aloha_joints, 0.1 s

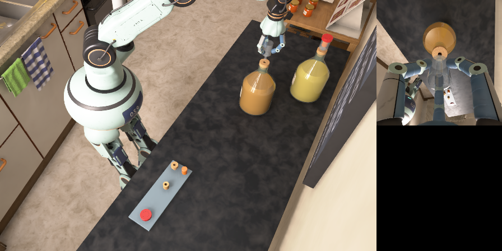R joints -34 45 56 -3 76 90, 533 362 1086, 0 0 -100, 57 -82 0, 31, tips 0 -24 145, 20 12 145, -20 11 146. Torso joints 317. Base. Camera 705 -703 1945, -27 54 -80, 90 44 0
[-0.602, 0.782, 0.972, -0.045, 1.320, 1.578, 0.21, 0.000, -0.024, 0.145, 0.020, 0.012, 0.145, -0.020, 0.011, 0.146, 0.317, 0.000, 0.000, 0.000]

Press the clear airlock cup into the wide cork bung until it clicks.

[-0.601, 0.778, 0.980, -0.045, 1.312, 1.576, 0.11, 0.000, 0.004, 0.129, -0.015, -0.008, 0.119, 0.014, -0.011, 0.119, 0.317, 0.000, 0.000, 0.000]
